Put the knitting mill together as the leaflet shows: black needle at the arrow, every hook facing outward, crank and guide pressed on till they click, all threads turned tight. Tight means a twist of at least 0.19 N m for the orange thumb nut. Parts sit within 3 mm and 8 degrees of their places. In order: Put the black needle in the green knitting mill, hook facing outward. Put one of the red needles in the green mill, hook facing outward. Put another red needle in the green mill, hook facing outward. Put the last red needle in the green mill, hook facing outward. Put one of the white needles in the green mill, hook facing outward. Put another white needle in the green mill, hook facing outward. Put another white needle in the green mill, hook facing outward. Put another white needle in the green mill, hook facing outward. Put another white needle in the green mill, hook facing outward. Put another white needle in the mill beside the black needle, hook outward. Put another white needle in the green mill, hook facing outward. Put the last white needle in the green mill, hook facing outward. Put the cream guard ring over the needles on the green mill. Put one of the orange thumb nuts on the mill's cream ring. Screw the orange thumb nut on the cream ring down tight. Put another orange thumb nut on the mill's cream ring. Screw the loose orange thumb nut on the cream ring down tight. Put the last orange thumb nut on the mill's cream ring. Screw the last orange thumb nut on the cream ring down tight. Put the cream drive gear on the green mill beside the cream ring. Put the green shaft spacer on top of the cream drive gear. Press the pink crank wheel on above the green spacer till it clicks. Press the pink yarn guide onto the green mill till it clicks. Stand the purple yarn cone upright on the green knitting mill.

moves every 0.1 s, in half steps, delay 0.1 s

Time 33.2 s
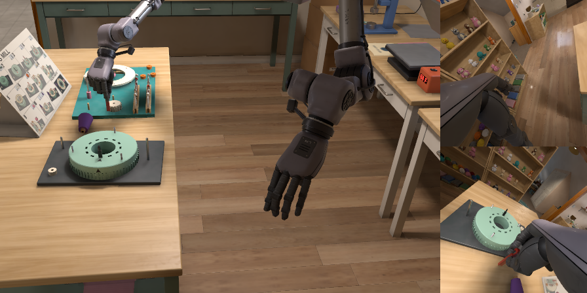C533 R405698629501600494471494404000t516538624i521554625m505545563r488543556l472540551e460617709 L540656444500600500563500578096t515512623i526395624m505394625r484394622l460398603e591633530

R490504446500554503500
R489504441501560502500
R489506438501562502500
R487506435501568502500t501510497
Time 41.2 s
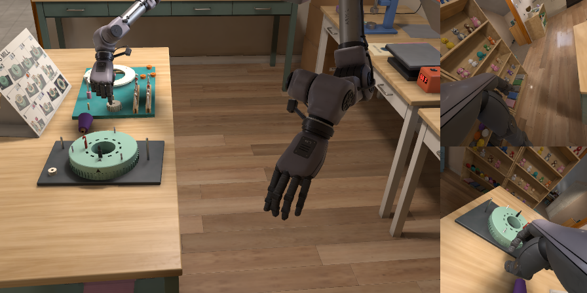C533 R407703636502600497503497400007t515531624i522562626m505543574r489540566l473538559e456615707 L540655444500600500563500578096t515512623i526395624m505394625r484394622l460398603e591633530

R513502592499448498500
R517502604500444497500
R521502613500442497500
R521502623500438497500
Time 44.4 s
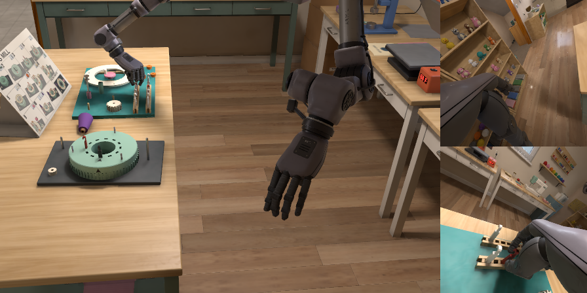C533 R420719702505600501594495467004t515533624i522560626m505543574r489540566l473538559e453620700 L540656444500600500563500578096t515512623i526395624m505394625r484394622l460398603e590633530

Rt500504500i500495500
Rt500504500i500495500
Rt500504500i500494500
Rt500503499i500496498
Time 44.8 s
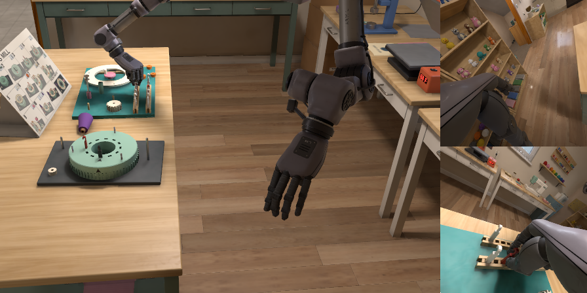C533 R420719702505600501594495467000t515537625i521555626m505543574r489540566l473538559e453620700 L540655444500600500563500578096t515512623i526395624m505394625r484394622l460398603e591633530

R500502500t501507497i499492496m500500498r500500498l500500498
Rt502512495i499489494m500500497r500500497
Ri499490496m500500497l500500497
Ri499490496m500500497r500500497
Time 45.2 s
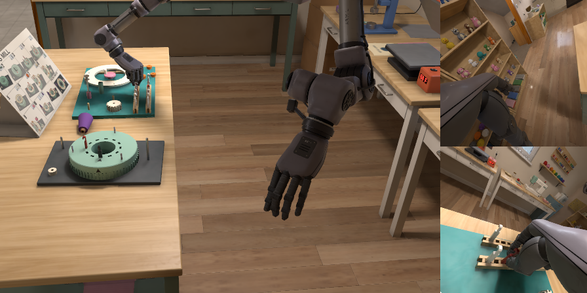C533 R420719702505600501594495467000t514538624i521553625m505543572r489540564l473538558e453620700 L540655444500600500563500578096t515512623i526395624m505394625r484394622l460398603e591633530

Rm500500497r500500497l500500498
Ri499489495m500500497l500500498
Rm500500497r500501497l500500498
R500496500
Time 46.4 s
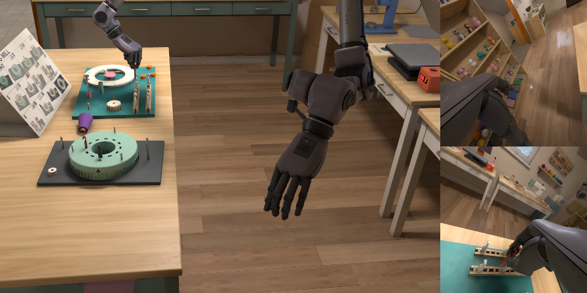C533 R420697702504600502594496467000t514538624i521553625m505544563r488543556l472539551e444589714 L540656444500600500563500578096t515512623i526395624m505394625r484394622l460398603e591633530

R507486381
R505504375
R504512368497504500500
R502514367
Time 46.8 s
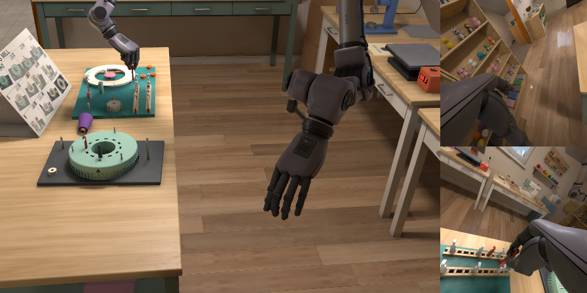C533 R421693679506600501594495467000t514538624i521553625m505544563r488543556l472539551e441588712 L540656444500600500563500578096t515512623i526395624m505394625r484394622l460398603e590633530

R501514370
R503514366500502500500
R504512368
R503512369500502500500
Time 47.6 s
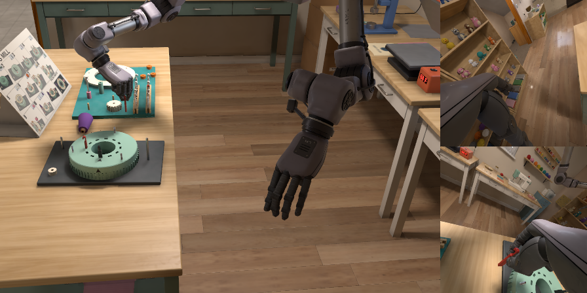C533 R422698625506600500593494464000t514538624i521553625m505544563r488543556l472539551e455634679 L540656444500600500563500578096t515512623i526395624m505394625r484394622l460398603e590633530

R504512368
R504512373
R503510386
R503510406498502501500
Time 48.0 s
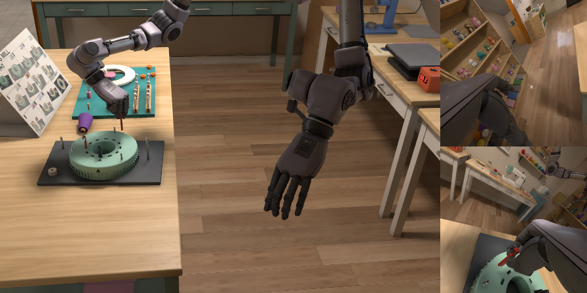C533 R423701597507600500592493462000t514538624i521553625m505544563r488543556l472539551e458641650 L540655444500600500563500578096t515512623i526395624m505394625r484394622l460398603e590633530

R504518438
R502522469
R501516492t504511496l500501500
R499506498
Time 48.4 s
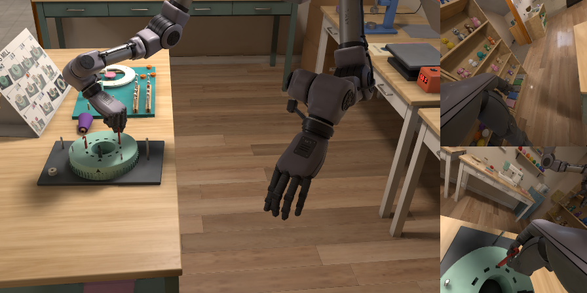C533 R424704583507600499592493461000t514538624i521553625m505544563r488543556l472539551e459638634 L540655444500600500563500578096t515512623i526395624m505394625r484394622l460398603e590633530

hold
hold
R500500500
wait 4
R500502500500500497500
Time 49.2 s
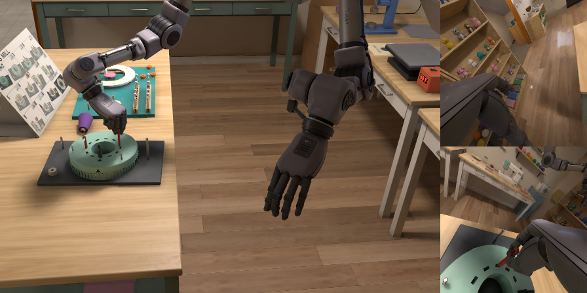C533 R424705583507600499592493461000t515538624i521553625m505544563r488543556l472540551e459638634 L540656444500600500563500578096t515512623i526395624m505394625r484394622l460398603e591633530

R498506501501502494500
R498508501499504496500
R498510501
R501512502
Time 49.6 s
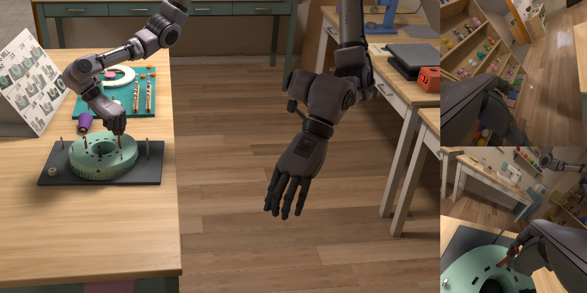C533 R423706583509600499591491460000t515538624i521553625m505544563r488543556l472540551e458638633 L540655444500600500563500578096t515512623i526395624m505394625r484394622l460398603e591633530

R500512500
R500510500
R500510500
R500512500
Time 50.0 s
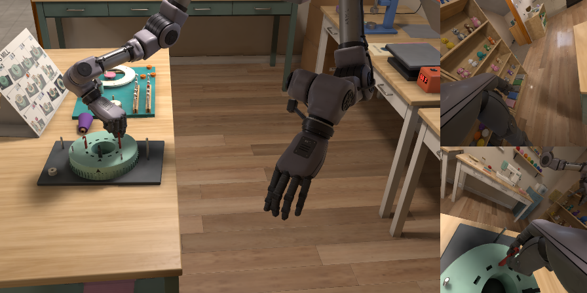C533 R423709583509600498591491460000t515538624i521553625m505544563r488543556l472540551e457637633 L540656444500600500563500578096t515512623i526395624m505394625r484394622l460398603e591633530

R500512500
R500510500
R499510498
R499510498
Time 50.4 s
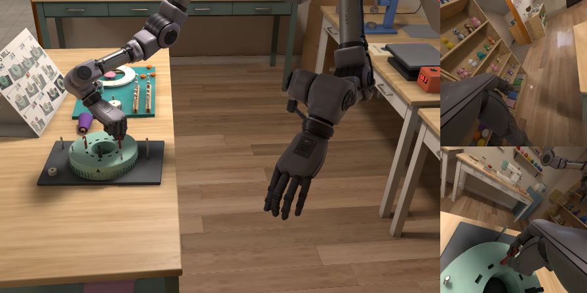C533 R424711583509600499591491460000t515538624i521553625m505544563r488543556l472540551e457637631 L540656444500600500563500578096t515512623i526395624m505394625r484394622l460398603e590633530

R500510500
R501512502
R500512500
R500510500
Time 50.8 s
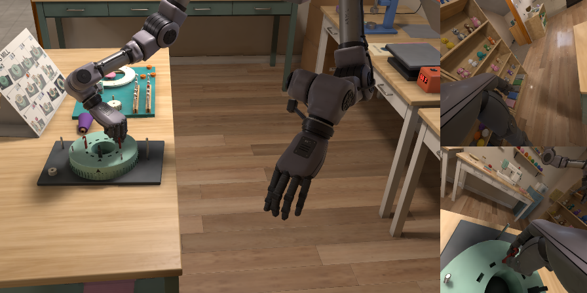C533 R424713583509600499591491460000t515538624i521553625m505544563r488543556l472540551e456636630 L540656444500600500563500578096t515512623i526395624m505394625r484394622l460398603e590633530

R500510500
R500510500
hold
hold
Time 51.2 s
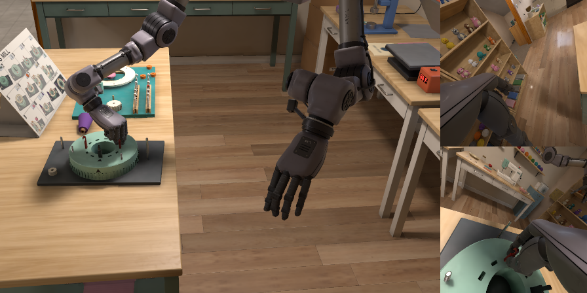C533 R423715583509600498591491460000t515538624i521553625m505544563r488543556l472540551e456635628 L540655444500600500563500578096t515512623i526395624m505394625r484394622l460398603e590633530

hold
Rt502505499i500494498
Rt500501500i500499500
Rt500499500i500501500
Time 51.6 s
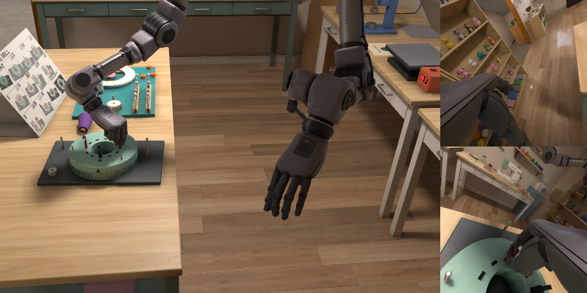C533 R423715583509600499591491460000t515538624i521554626m505544563r488543556l472540551e456635628 L540656444500600500563500578096t515512623i526395624m505394625r484394622l460398603e590633530

hold
Rt500499499i500501499
hold
Rt500495500i500505500m500500501
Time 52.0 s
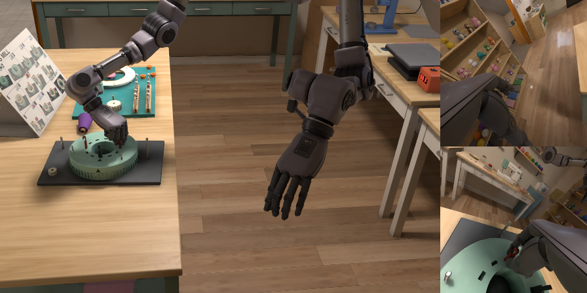C533 R423715583509600499591491460000t515536624i521555625m505544563r488543556l472540551e456635628 L540655444500600500563500578096t515512623i526395624m505394625r484394622l460398603e591633530

Rt501494500i501507500m500499505r500498505l500499504
Rt500495501m500498507r500499505l501497505
Rm500499507r500499505l501498506
R500492500m500500506r500499505l500499504
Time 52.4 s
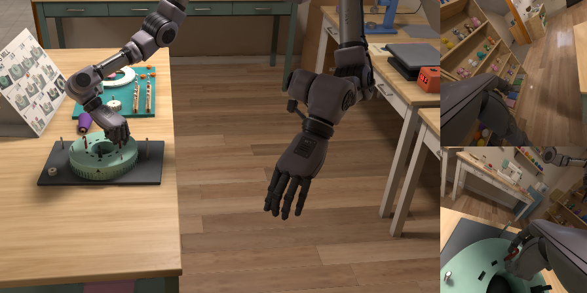C533 R423715583509600499591491460007t515531624i522562625m505543569r488541560l473538555e456635628 L540656444500600500563500578096t515512623i526395624m505394625r484394622l460398603e591633530

R500478500m500501504r500499505l500500503
R500460500t500501500l500500502
R500444500
R498442501
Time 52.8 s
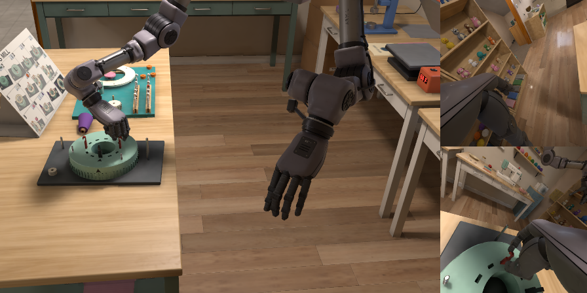C533 R424710583509600499591491460008t515531624i522562625m505543574r489540566l473538559e457637631 L540655444500600500563500578096t515512623i526395624m505394625r484394622l460398603e591633530

R498448501
R500464500
hold
hold
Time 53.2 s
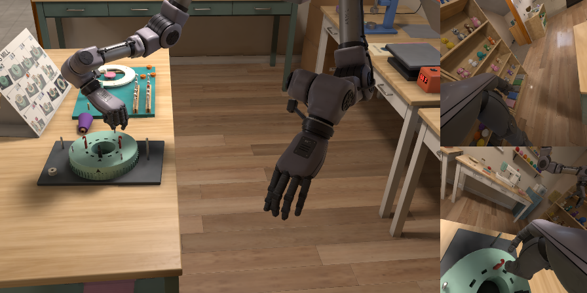C533 R423700583509600499591491460007t515531624i522562625m505544574r489540566l473538559e458639636 L540655444500600500563500578096t515512623i526395624m505394625r484394622l460398603e591633530

hold
hold
B501496496
B504484486
B508468472
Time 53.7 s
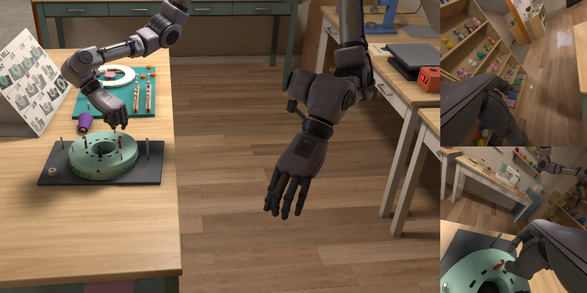C533 R423700583509600498591491460007t515531624i522562625m505544574r489540566l473538559e458638637 L539655444500600500563500578096t515512623i526395624m505394625r484394622l460398603e590633530

B511456462
B511453460
B509462467
B506477480
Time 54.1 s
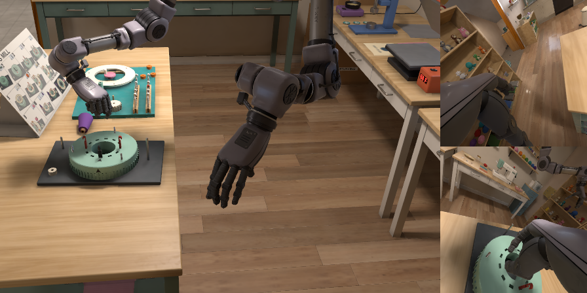C533 R404700603509600498587491451007t515531624i522562625m505544574r489540566l473538559e444638652 L506656453500600500570500571096t515512623i526395624m505394625r484394622l460398603e566633534

hold
hold
hold
hold
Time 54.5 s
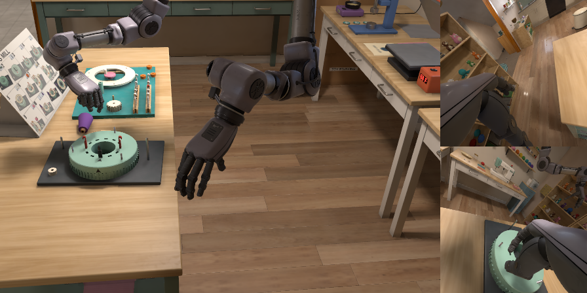C533 R399700610509600497585491448007t515531624i522562625m505544574r489540566l473538559e440638659 L495655457500600500572500569096t515512623i526395624m505394625r484394622l460398603e557633536

hold
hold
R507502517500524500500
R515502534500550500500
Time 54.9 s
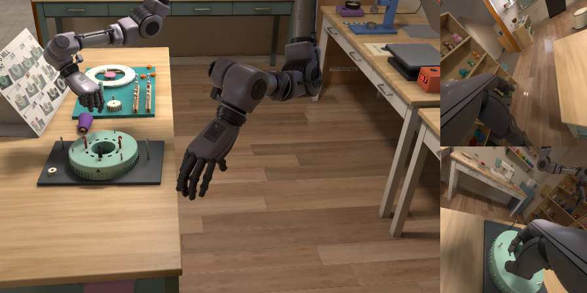C533 R399700610509600497585491448007t515531624i522562625m505544574r489540566l473538559e440638658 L496655457500600500572500569096t515512623i526395624m505394625r484394622l460398603e558633536

R522506551502568499500
R523504548500574500500
R525502551500580500500
R525502551500580500500
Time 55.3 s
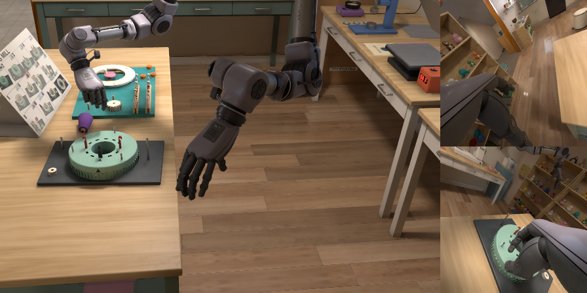C533 R402701618507600495556492417007t515531624i522562625m505544574r489540566l473538559e449643682 L496655457500600500572500569096t515512623i526395624m505394625r484394622l460398603e558633536

R526502548500578500500
R524502547500580500500
R524504547500580500500
R521502542498574501500
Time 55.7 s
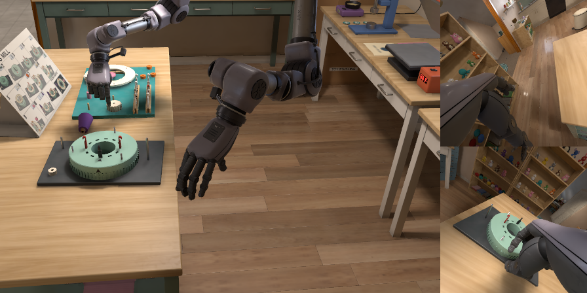C533 R407701629504600494501494400007t515531624i522562625m505544574r489540566l473538559e463640707 L496655457500600500572500569096t515512623i526395624m505394625r484394622l460398603e558633536

R521502539500572503500
R520502540501570502500
R520502537501570502500
R517502537501572502500
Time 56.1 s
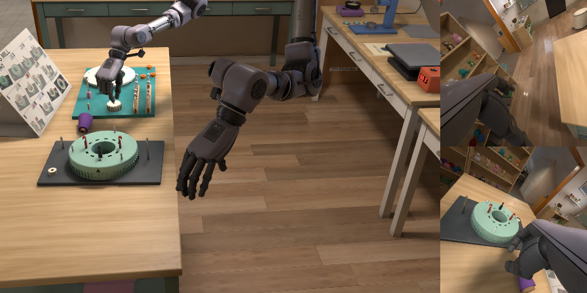C533 R411702637500600493451494413007t515531624i522562625m505544574r489540566l473538559e481638715 L496656457500600500572500569096t515512623i526395624m505394625r484394622l460398603e558633536

R522504541501570502500
R524504549501566502500
R533504568501558502500
R540506585501554502500
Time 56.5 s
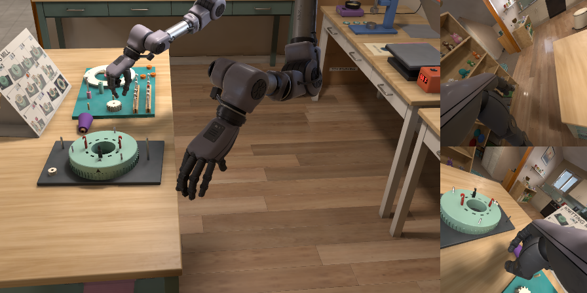C533 R415702646497600494416494446007t515531624i522562625m505544574r489540566l473538559e498638713 L496655457500600500572500569096t515512623i526395624m505394625r484394622l460398603e558633536

R544506597503554500500
R543506592502554499500
R543506595502558499500
R546508600502564499500
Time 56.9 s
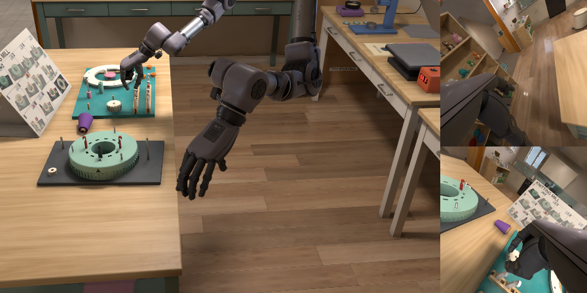C533 R424703664495600496402495482007t515531624i522562625m505544574r489540566l473538559e509630721 L496655457500600500572500569096t515512623i526395624m505394625r484394622l460398603e558633536

R543506595500562500500
R536508580500554500500
R526516555503538500500
R515522527503518500500
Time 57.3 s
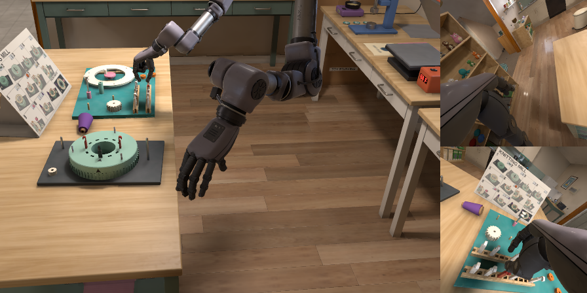C533 R432704684495600498403496524007t515531624i522562625m505544574r489540566l473538559e515622727 L496656457500600500572500569096t515512623i526395624m505394625r484394622l460398603e557633536

R505516506500506500500
hold
R500502500
hold
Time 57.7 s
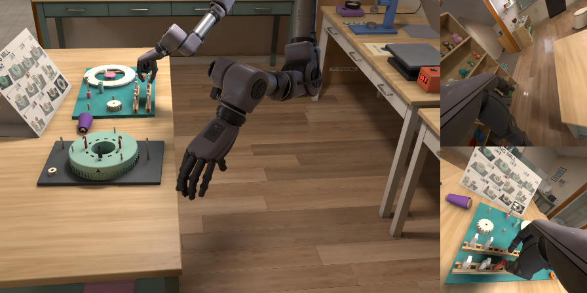C533 R434707687495600499406495533007t515531624i522562625m505544574r489540566l473538559e516622726 L496655457500600500572500569096t515512623i526395624m505394625r484394622l460398603e557633536

hold
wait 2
R497516500
R496532498
R499542498
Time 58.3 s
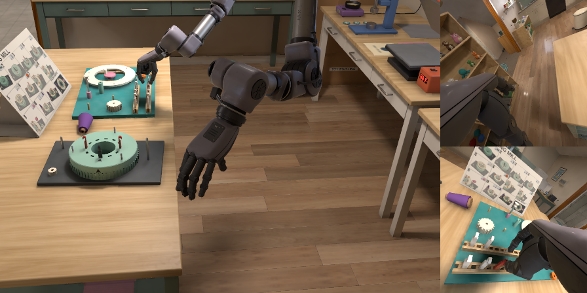C533 R434710687495600499406495533007t515531624i522562625m505544574r489540566l473538559e516623725 L496656457500600500572500569096t515512623i526395624m505394625r484394622l460398603e557633536

R500544500
R500538500
R499526498
R500514500502500499500
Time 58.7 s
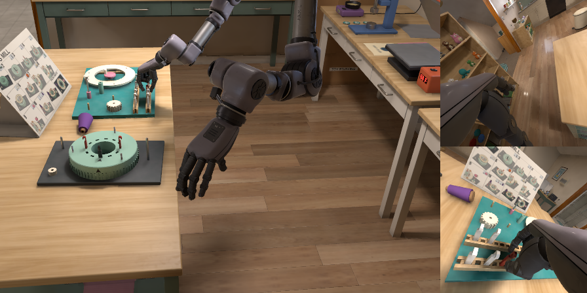C533 R434718687495600499406495533007t515531624i522562625m505544574r489540566l473538559e514627721 L496655457500600500572500569096t515512623i526395624m505394625r484394622l460398603e557633536

hold
R500500500
hold
Rt500504500i500498500
Rt500505500i499496500
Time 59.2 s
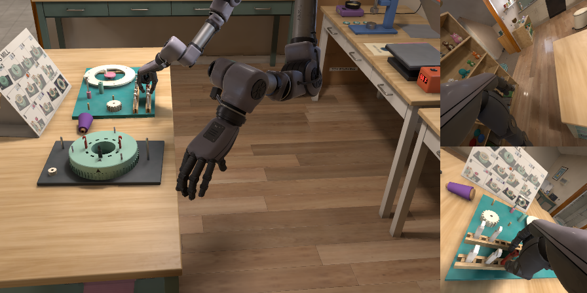C533 R434719687495600500406495533007t515531624i522562625m505544574r489540566l473538559e514628720 L496656457500600500572500569096t515512623i526395624m505394625r484394622l460398603e557633536

Rt500505500
Rt500505500i499496500
Rt500504500i499496500
Rt500505500i499496500
